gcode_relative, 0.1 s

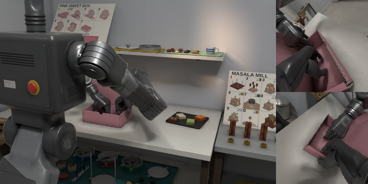R 480 -84 46, 1 -18 -98, -4 98 -18, 8, tips 15 32 123, 15 67 125, 6 43 70, -10 41 63, -22 40 56. L 464 41 17, 4 0 -100, -3 100 0, 19, tips 15 -22 124, 16 -67 124, 6 -44 73, -10 -40 65, -21 -40 58. Base. Camera -726 -688 536, 88 39 -26, 41 -91 2

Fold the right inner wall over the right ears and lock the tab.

T1 G91 G1 X-0.1 Y0.0 Z0.5 A0.6 B0.1 C0.0 S0.0
T1 M100 (thumb) 0.9 0.5 0.8
T2 G91 G1 X0.0 Y0.0 Z0.0 A0.0 B0.0 C0.0 S20.9
